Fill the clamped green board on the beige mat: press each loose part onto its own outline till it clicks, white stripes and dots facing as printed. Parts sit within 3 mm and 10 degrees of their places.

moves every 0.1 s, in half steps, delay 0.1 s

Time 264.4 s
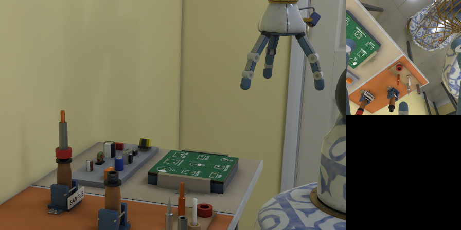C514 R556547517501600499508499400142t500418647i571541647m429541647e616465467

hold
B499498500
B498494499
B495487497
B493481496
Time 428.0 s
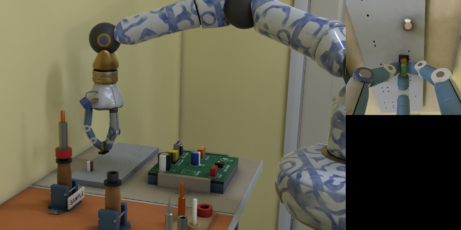C514 R467593566499600499444501583007t500488647i510507647m490506646e547510566

R602442452492582504500t500510495i488491492m510495494
R616454448492592506500t500511494i486490491m511494493
R624474443492598506500
R624494439492600506500
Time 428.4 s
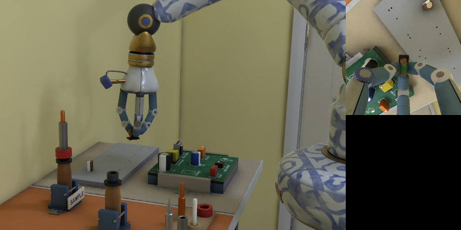C514 R490584556493600498504503600007t500489646i510507647m490506645e568486565

R618518442494596506500i486489491m511494494
R608536448496588506500
R587548459498570504500
R565552470498552502500
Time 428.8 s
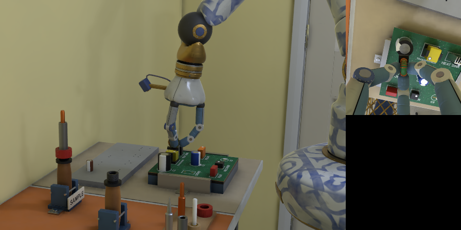C514 R511589546488599502557506582007t500489646i510507647m490506646e577472554

R535542483498530500500
R516530491
R504516498500504500500
hold
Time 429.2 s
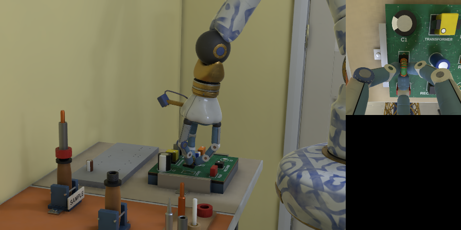C514 R518597543487599503571507570007t500489646i510507647m490506646e573469548

hold
hold
Ri487488491
R500500500500498498500
R498500502500498492500
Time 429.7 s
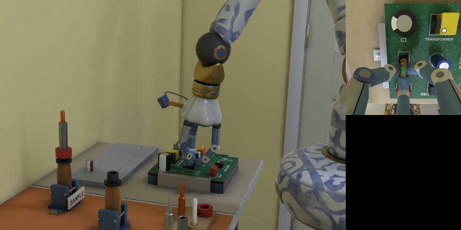C514 R517597543487599503572507569007t500489646i510506647m490506646e573469548

R496500502497498486500
R494502502497496482500
R494502502495496482500
R496506500
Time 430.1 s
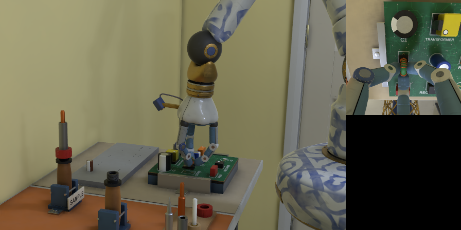C514 R517598544496600502571501571007t500489646i510506647m490506645e571472551

R500508500
R500510500
R500510500
R500506500
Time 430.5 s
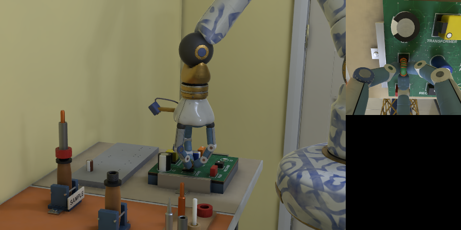C514 R517599544500600501570499571007t500489646i510506647m490506645e569475554

hold
hold
Rt500505498i493494496m505497498
R500500500t500500501i499500500m501500500
Rt500499500i501500500m499500500
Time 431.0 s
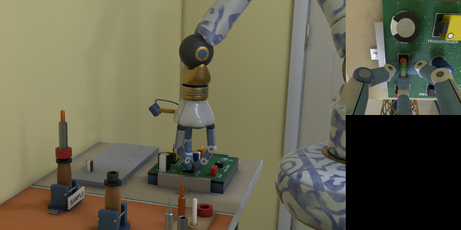C514 R517600544500600501570499571008t500488647i510506647m490506646e568475554

R500500500t500499500i501501500m499501500
Rt500498499i502501499m498501499
R500496500t500497499i502501499m498502499
R500486500t500491499i509504499m492504500
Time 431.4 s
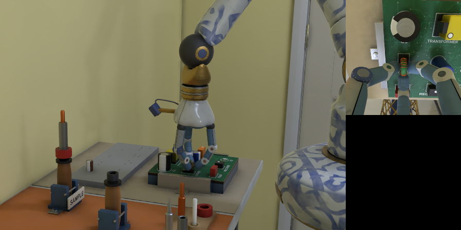C514 R517599544500600501570499571013t500485646i512508646m488507645e569475554

R498474500t500492500i507503500m493504501
R486456503500498498500
R468444505500496498500
R440438510500492500500
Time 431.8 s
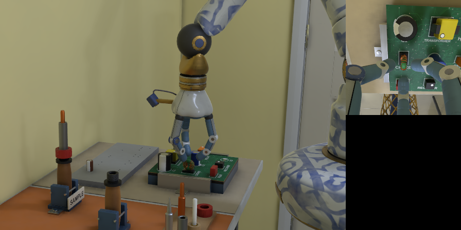C514 R515593544501600501570499572027t500478646i519511646m482511646e571473552

R415440515500490500500
R391452518500488500500
R377470521498486500500
R371496521498484500500
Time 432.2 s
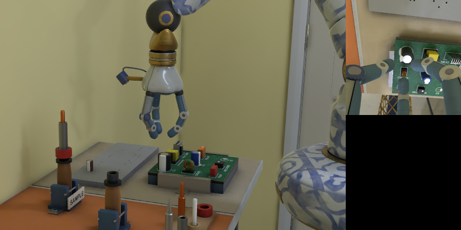C514 R492581547501600500563499578028t500477646i519511646m481511646e563479555

R369518523500484500500
R375542523502486502500e404602512
R389556520502488502500e412606503
R413564515500490502500
